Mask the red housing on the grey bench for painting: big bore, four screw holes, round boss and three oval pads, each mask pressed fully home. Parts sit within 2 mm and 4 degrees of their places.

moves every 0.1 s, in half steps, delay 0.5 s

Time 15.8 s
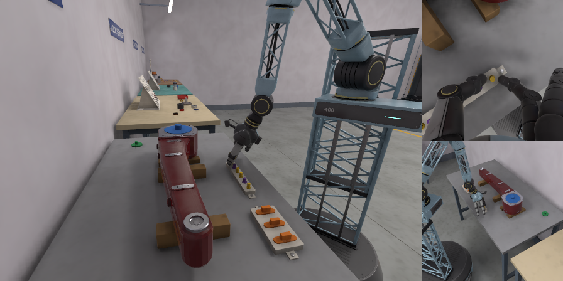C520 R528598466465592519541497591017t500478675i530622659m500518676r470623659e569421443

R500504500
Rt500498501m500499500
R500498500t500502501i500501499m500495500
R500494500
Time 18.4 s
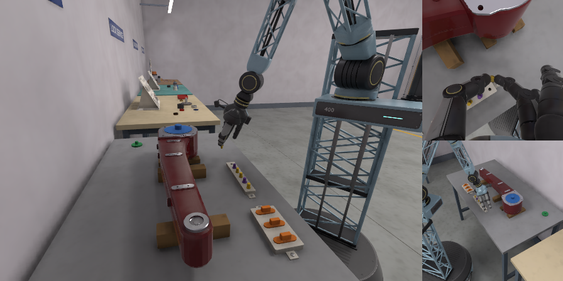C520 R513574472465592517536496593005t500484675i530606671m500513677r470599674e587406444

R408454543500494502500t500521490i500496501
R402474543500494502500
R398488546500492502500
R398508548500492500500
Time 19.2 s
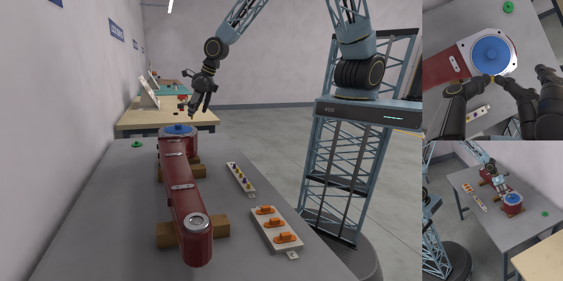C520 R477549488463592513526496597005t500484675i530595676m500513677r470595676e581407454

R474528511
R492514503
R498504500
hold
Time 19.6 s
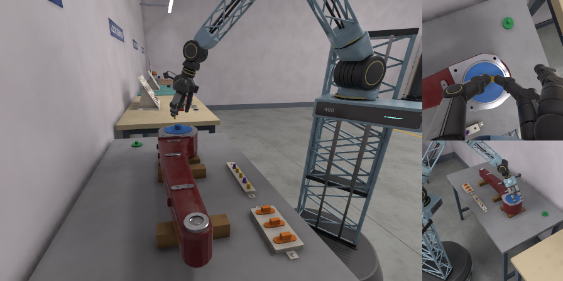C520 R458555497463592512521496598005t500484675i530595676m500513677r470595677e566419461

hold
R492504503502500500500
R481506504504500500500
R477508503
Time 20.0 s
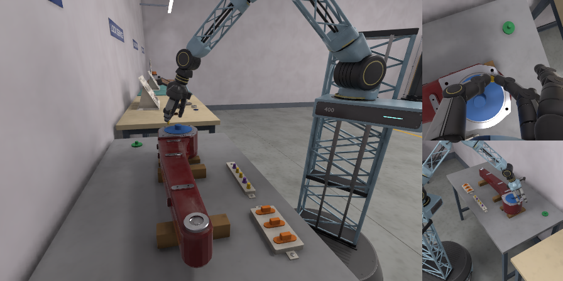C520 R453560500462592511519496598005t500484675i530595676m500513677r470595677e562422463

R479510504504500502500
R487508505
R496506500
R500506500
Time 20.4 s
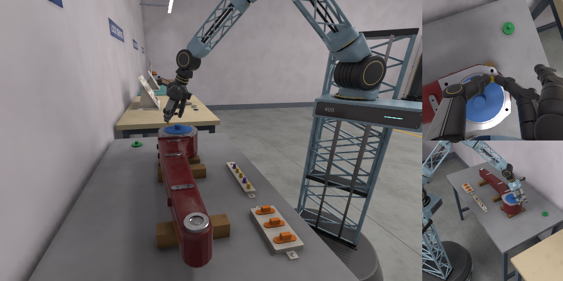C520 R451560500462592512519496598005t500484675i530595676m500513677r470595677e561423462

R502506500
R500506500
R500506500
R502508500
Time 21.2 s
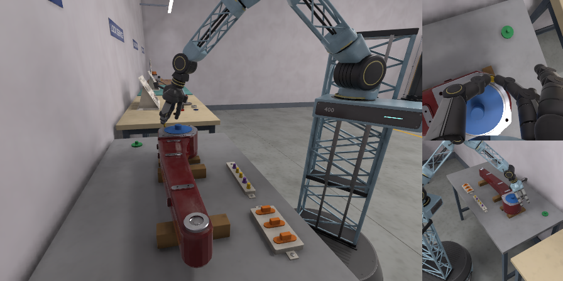C520 R448563501461591514519494598005t500484675i530595676m500513677r470595677e559427461

hold
R500506500
R500512500
R500514500
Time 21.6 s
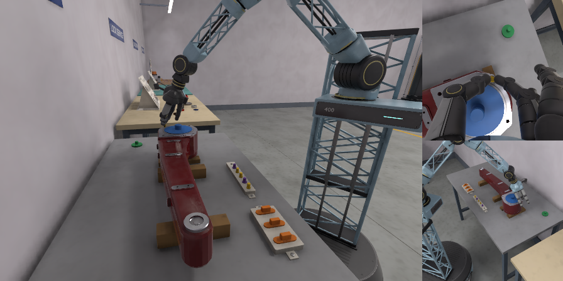C520 R448564501461591513519494598005t500484675i530595676m500513677r470595677e558427462

R500514500
R500516500
R500516502
R500512502
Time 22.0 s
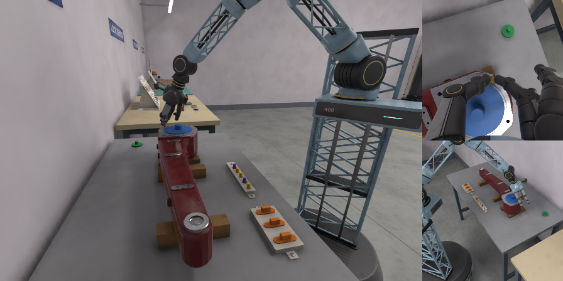C520 R448565501461591514519494598005t500484675i530595676m500513677r470595677e558428462

hold
hold
R500506500
R500500500
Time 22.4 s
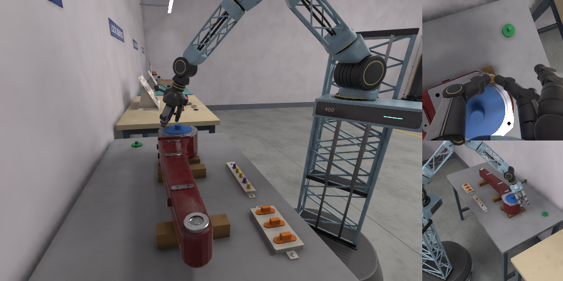C520 R448567501460591514519494598005t500485675i530595676m500513677r470595677e557428462

R500498500
R500496500
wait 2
R500500500t500511496m500482492
Rt500501500m500499500
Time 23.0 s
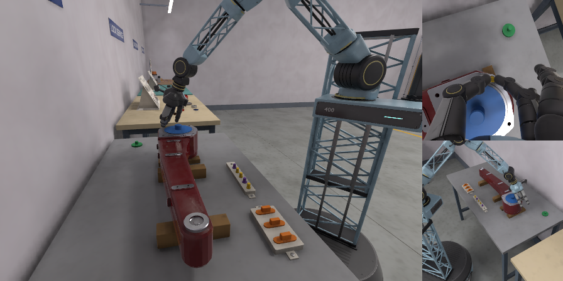C520 R448567501461591514519494598005t500485675i530595676m500513677r470595677e557428462

R500502500t500499500m500501500
hold
Rt500499499m500500499
Rt500499500i500502499m500501500r500502499
R500498500t500495500i500504498m500505500r500504498
R500494500t500489500i500516492m500510500r500516491
R500484500t500486500i500520489m500513500r500517490
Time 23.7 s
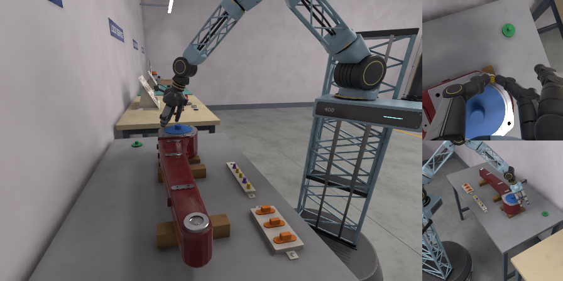C520 R448566501461591514519494598009t500483675i530595676m500515678r470595677e557428462

R502474498500498500500t500486500i500516490m500513500r500516490
R517464490500494500500i500514489r500515489
R537462476500490498500t500496500i500510492r500512491
R563470459500482498500i500508494r500509493
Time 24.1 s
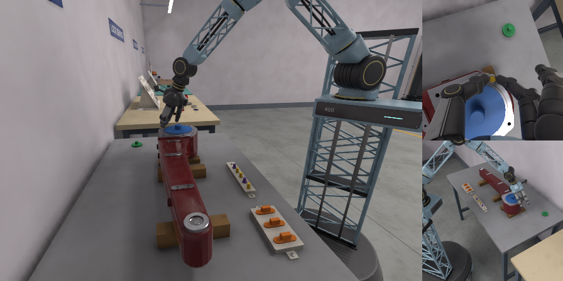C520 R448566501461591514519494598017t500479675i530600673m500519678r470600674e557428462

R583484446500474498500i500504497r500505496
R592492441498472500500i500502499
R594494441498472500500
R592494441498470498500
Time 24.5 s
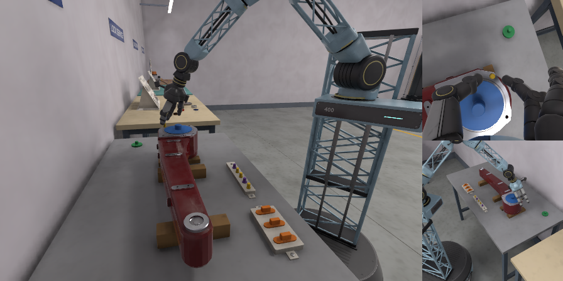C520 R451560498460591512515494599042t500466675i530620660m500532678r470620661e563422462

R592492441498468496500
R590494442498472496500
R587498444498476498500i500502498
R583518444498480498500
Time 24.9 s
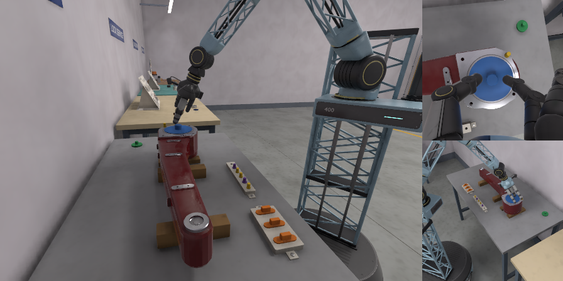C520 R470557486459591504496494600043t500466675i530625657m500532678r470624657e575409467

R577536449498482498500
R566548456498480498500
R557548465496476498500i500503497
R557550465496472498500
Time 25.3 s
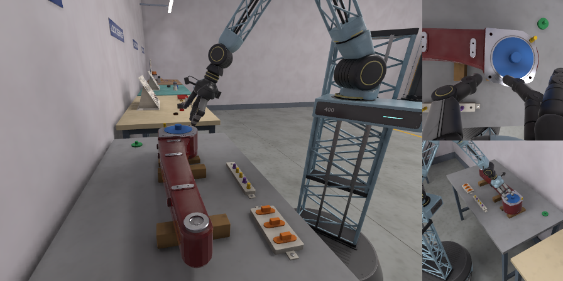C520 R489556473460591496476494597043t500466675i530623659m500532678r470624657e587401474

R563558459498472498500
R570566452498472500500
R574568451496472500500
R572564454496472498500
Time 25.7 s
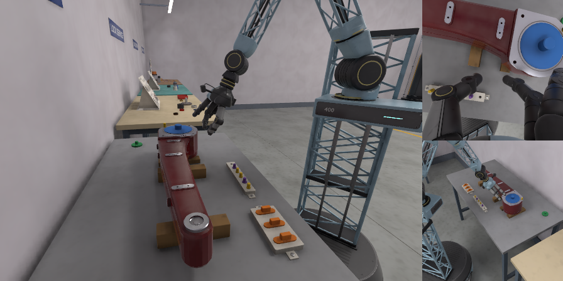C520 R504565464462592490461494592043t500466675i530623659m500532678r470624657e586401483

R568560456498474498500
R555552462498480500500
R537536476498486500500
R522520488
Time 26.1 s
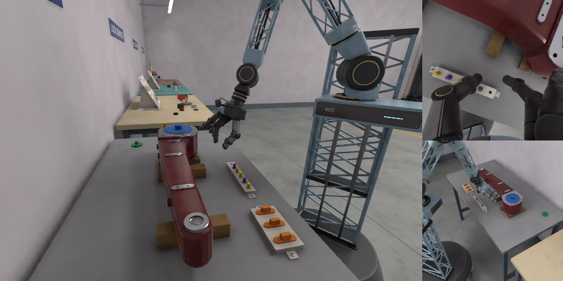C520 R518578454465592481443495582043t500466675i530622659m500532678r470624657e578408494

hold
R502502498500498500500
R500500502
hold
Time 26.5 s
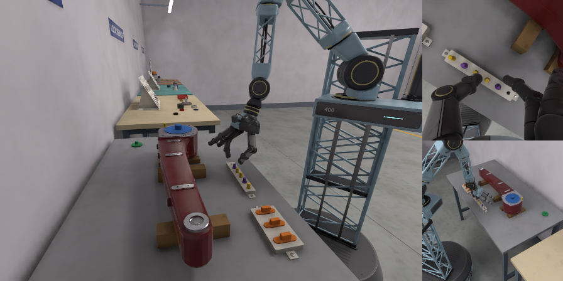C520 R530588446469592476431496572043t500466675i530622659m500532678r470624657e569416499

R502502500t500502500i500502498m500497500
R504510502t500504500m500496500
R503520504m500496500
R503528504t500504500i500503497m500496500
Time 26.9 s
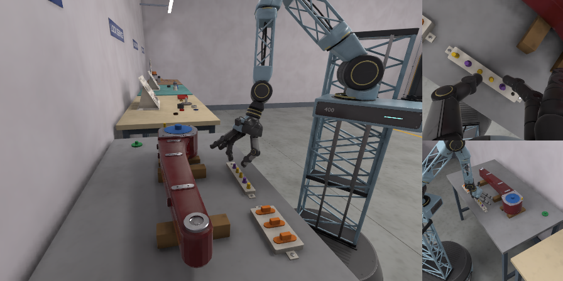C520 R531589446469592475430496571043t500466675i530622659m500532678r470624657e568417499

R503530504t500504500m500496500
R504526502m500496500
R502520502t500504500m500496500
R502512500m500496500
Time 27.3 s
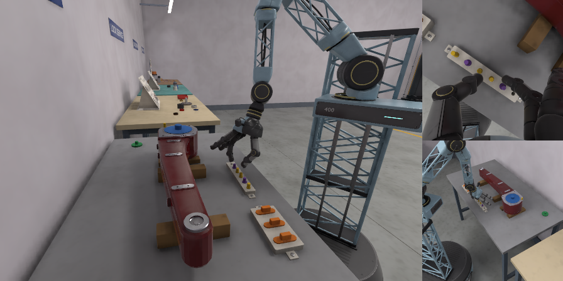C520 R532592446469592475430496571037t500469675i530621660m500529678r470624657e566419500

R500506500t500503501m500496501
Rt500503501m500496501
Rt500504500m500495500
Rt500505500m500494499
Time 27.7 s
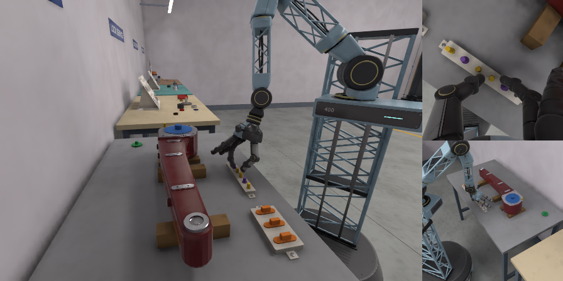C520 R532597447470592475430496571029t500472675i530621660m500525678r470624657e561425502

Rt500505500m500494500
Rt500505500m500495500
Rt500505500m500495500
Rt500505500m500494500
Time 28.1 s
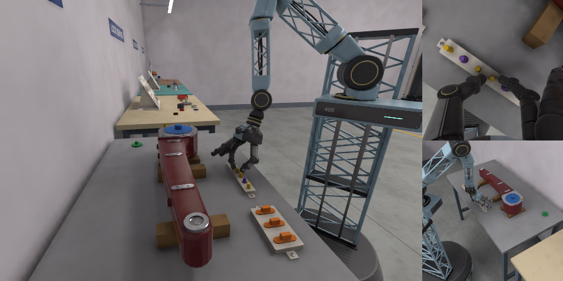C520 R532598447469592475430496571021t500476676i530621660m500520679r470624657e561425502

Rt500502499m500495498
Rt500511495i500501499m500482491r500496503
Rt500519491i500497502m500470483r500493506
Rt500523489i500494505m500467481r500493506
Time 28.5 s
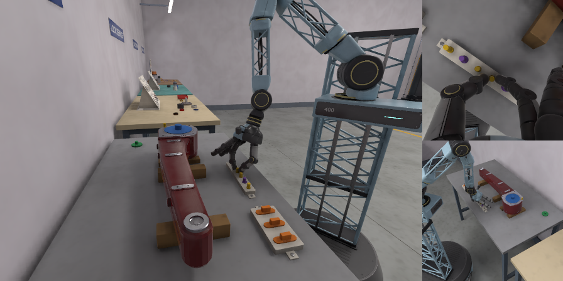C520 R532598447469592475430496571010t500481676i530621660m500514678r470624657e561425502

Ri500493505r500492506
R500494500i500495504m500467481r500492506
R500484500i500496503r500492506
R496468500i500494504r500492505
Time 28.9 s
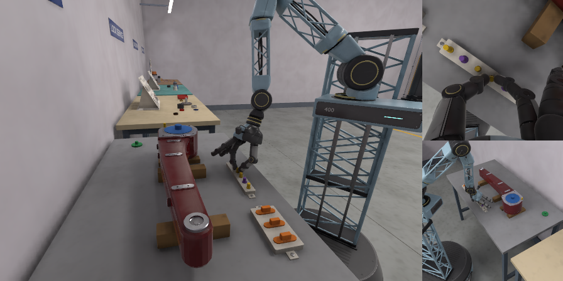C520 R532598447469592475430496571006t500482675i530619662m500512677r470621660e561425502

R490454503500502500500i500497502r500492505
R475444507500506498500r500493504
R452434514500512498500i500499501r500492504
R433428520500516500500
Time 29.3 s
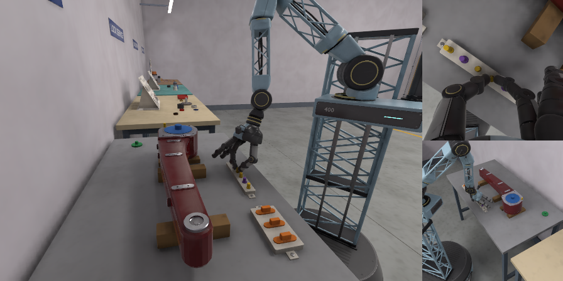C520 R532597447469592475430496571005t500483675i530611668m500511677r470612667e562424502

R427426521500516500500r500494503
R425426523500516500500i500501500r500494503
R425424521500516500500
R423426521500518500500
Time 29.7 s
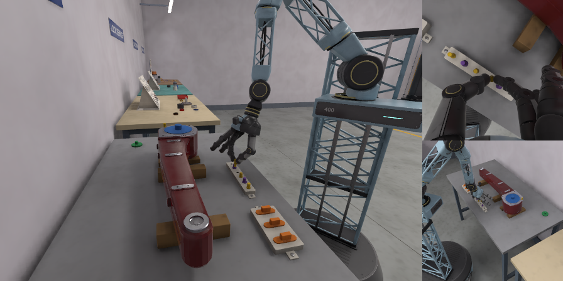C520 R527585449469592476433496574005t500483675i530608670m500511677r470603672e572413498

R421432523500520500500
R417440524502520500500
R410450527502518500500
R404464529502518500500
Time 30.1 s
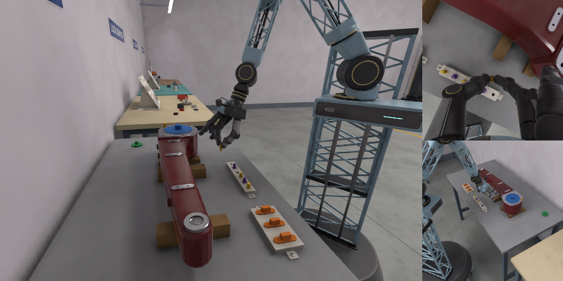C520 R511569453466592480443497582005t500483675i530607671m500511677r470596676e583404491

R400480530502516502500
R400492530502518502500
R400498530502522502500
R404506529500522502500
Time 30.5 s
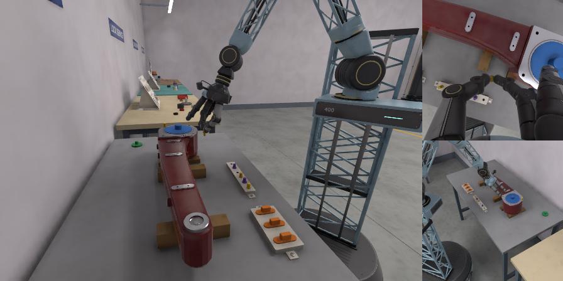C520 R493556459464592485455497589005t500483675i530607671m500511677r470595677e587400479

R412520526500516500500
R433528522502512502500e451542492
R464528512502508502500e468528498
R490520503e484514498
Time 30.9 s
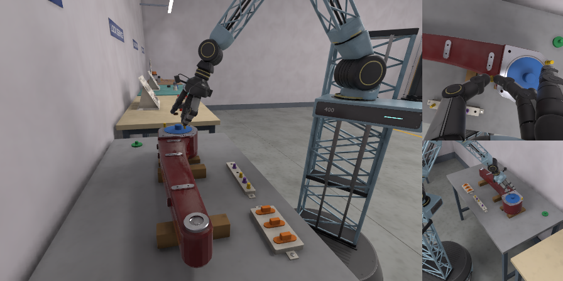C520 R471553465462592490468497595005t500483675i530607671m500511677r470595677e578407472

R500510502
hold
hold
hold
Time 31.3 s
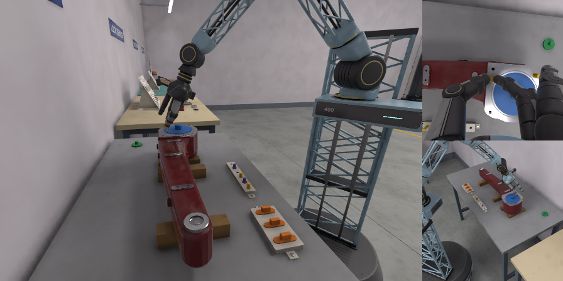C520 R457558470462592494477497597005t500483675i530607671m500511677r470595677e568415469

hold
Ri500505496m500467482r500507496
Rr500514492
Ri500505496r500514492
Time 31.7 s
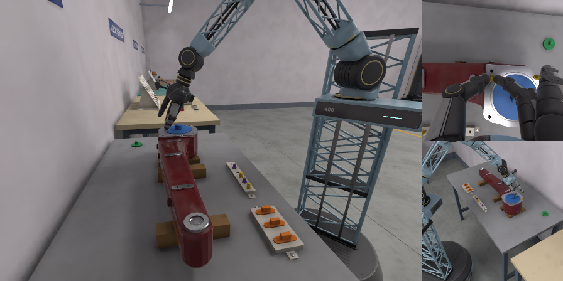C520 R457560470461592494477497597005t500483675i530607671m500511677r470595677e567416469

Rr500514492
Ri500506496r500513491
Rr500513491
Rr500512490
Ri500505496r500509492
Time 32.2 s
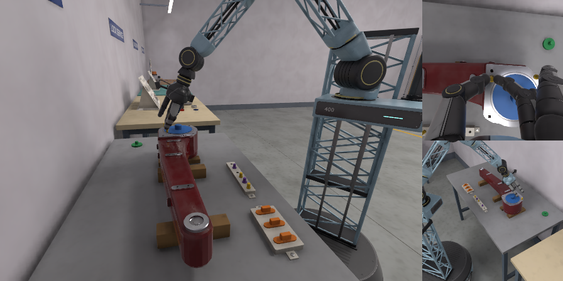C520 R457560470461592494477496597005t500483675i530607671m500511677r470603672e567416469

hold
hold
R492504499
R482506496498500500500
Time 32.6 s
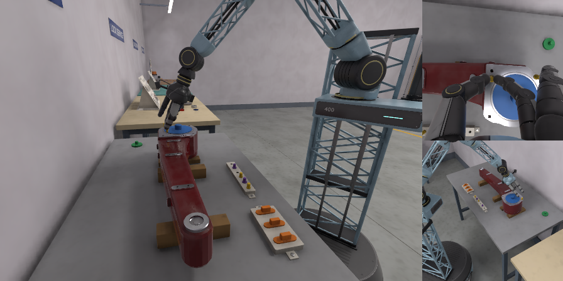C520 R457560470461592494477496597005t500483675i530610669m500511677r470620661e567416469

R478508495
R480508498498500500500
R488508499498500500500
R496508500
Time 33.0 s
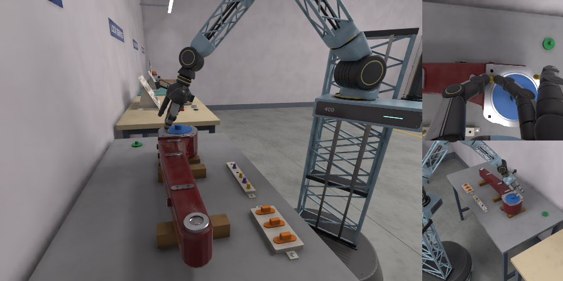C520 R457560470461592494477496597005t500483675i530609670m500511677r470621660e567417469

R500506500
R502504500
R500504500
R500506500
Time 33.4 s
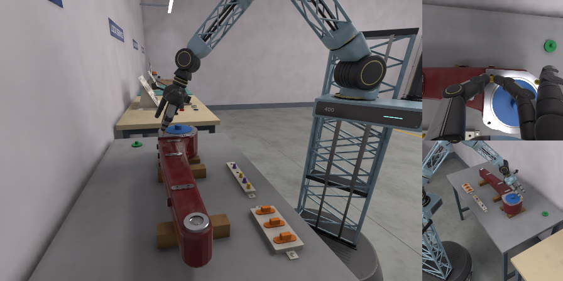C520 R453561469462592493477498597005t500483675i530609670m500511677r470621660e564420469

R500508498
R500510498
R502508500
hold
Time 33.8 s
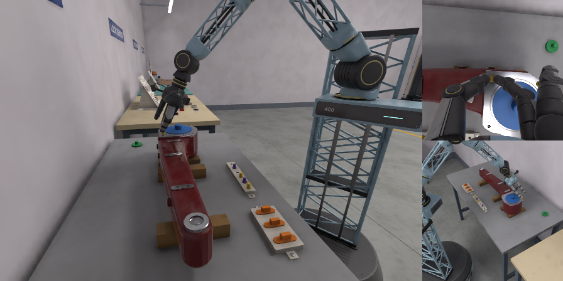C520 R453563469462592493477498597005t500483675i530609670m500511677r470621660e563420470

hold
hold
R500506500
R500512500
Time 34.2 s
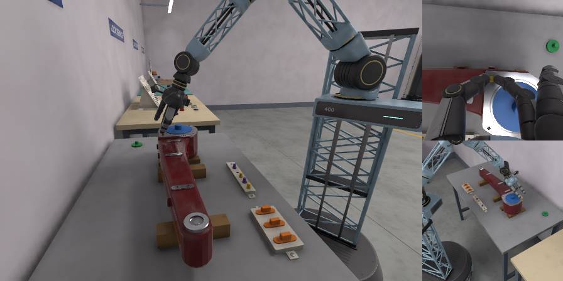C520 R452564469462592493477498597005t500483675i530609670m500511677r470621660e562421470

R500514500
R500516500
R500518500
R500516500
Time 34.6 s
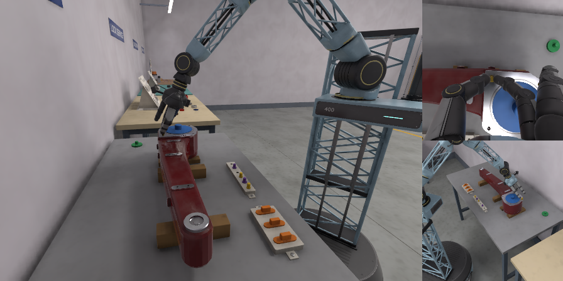C520 R453565469462592493477498597005t500483675i530609670m500511677r470621660e562421470

hold
hold
R500506500
R500500500
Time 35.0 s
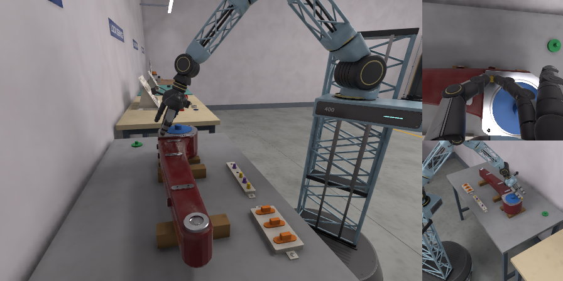C520 R452566469461592493477498597005t500483675i530609670m500512677r470621660e561422471

R500498500
R500498500
R500498500
hold
hold
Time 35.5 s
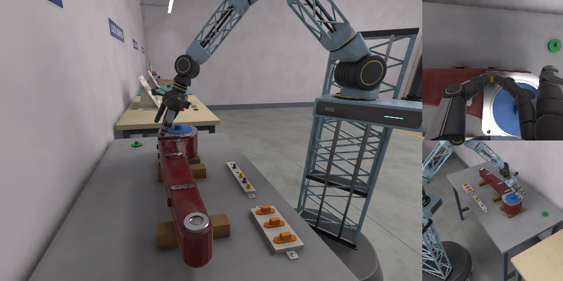C520 R452566469461592493477498597005t500483675i530609670m500512677r470621660e561422470

hold
R500500500t500516493i500504497m500474487r500504497
R500502500t500506498i500502499m500491497r500501499
Rt500499500i500501500m500500501r500499500
Rm500501500r500499501
Rt500499500
Rm500500499
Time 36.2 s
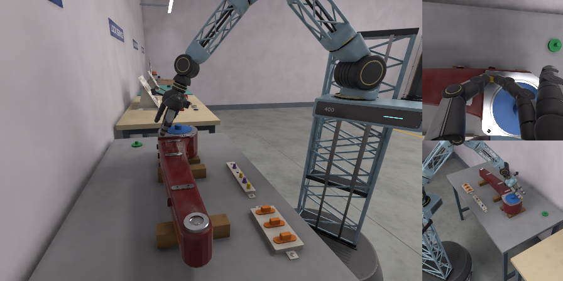C520 R452566469462592493477498597005t500483675i530609670m500512677r470622660e561422470

R500500500t500497499m500502499r500499501
R500496500t500492500i500506496m500509500r500501500
R500486500t500487500i500511492m500514500r500501499
R504474498t500487501m500514500r500502498
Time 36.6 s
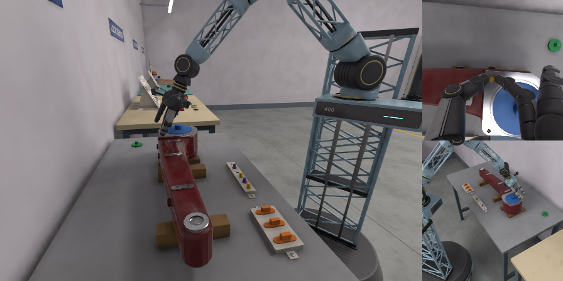C520 R452566469462592493477498597009t500481675i530609670m500514678r470623659e561422470

R519466492500498500500t500488500i500506495m500512500r500505496
R538464482500494500500t500494500i500505496m500507500
R566474472500488500500i500508493
R587490464500484500500i500509492m500501500
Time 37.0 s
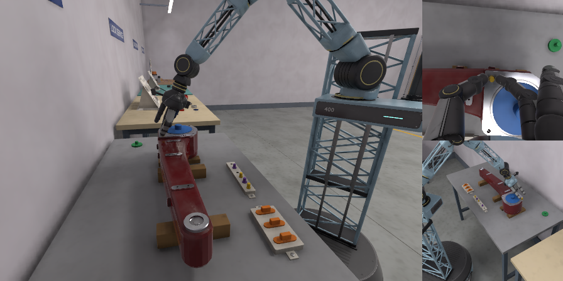C520 R452565469462592493477498597022t500475675i530612668m500521678r470620661e562421470

R597500463500484500500i500505496
R597502461500484498500t500501500i500505496
R597504461500484498500
R598512459500484498500i500502498
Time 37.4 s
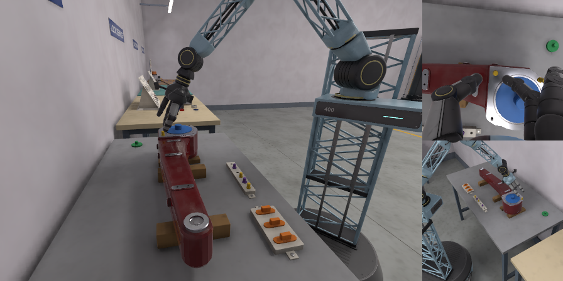C520 R460559466462592491473498596044t500465675i530618663m500532678r470624657e569414470

R595522461500482498500
R593532463500482498500i500502498
R589542464500482498500
R585552464500482498500
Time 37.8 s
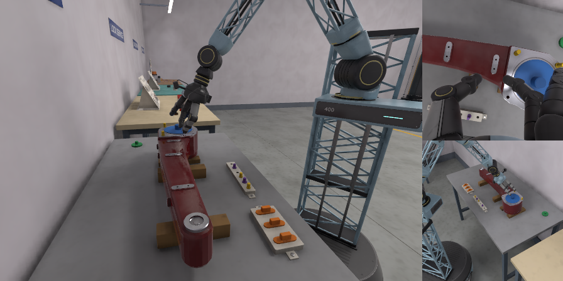C520 R481559457463592487462497592044t500465675i530624658m500532678r470625657e579406474

R581558465500482500500
R580560467498482500500
R580560469498482500500
R578560469500484498500
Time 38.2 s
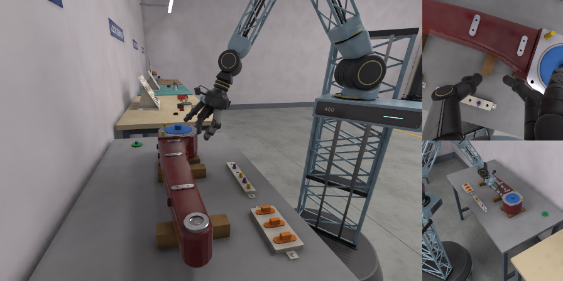C520 R501565449465592483450497587043t500466675i530623659m500532678r470625657e583403478

R572558468500484498500e459536507
R564550471500486500500e461536505
R547534481498490500500e471528505
R529520489498494500500e481516504
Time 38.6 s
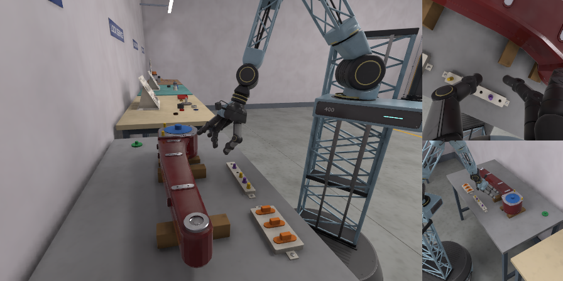C520 R518578442467592479439496579043t500466675i530623659m500532678r470625657e576408486

R515510496e490508503
Re496504502
hold
R500500500
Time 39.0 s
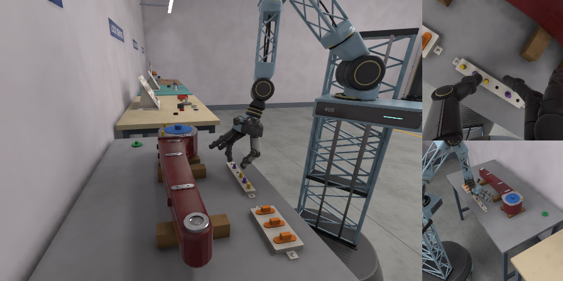C520 R531588437469592476432496573043t500466675i530623659m500532678r470625657e568415487

R500502500t500501500i500502498m500499500
R502508502t500504500m500495500
R503516504
R505524505t500504500m500495500
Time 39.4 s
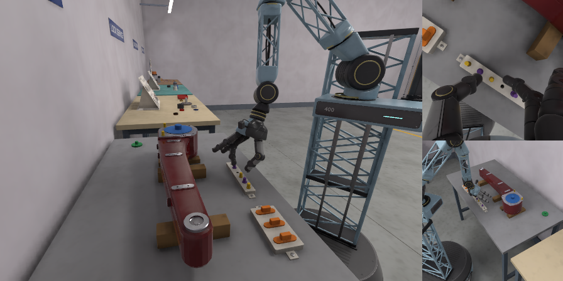C520 R533589436470592475431497572043t500466675i530623659m500532678r470625657e567416487

R505530505t500504500m500495500
R504528502t500504500m500496500
R502524502t500504500m500496500
R502514502t500504500m500496500
R502508500t500504500m500496500
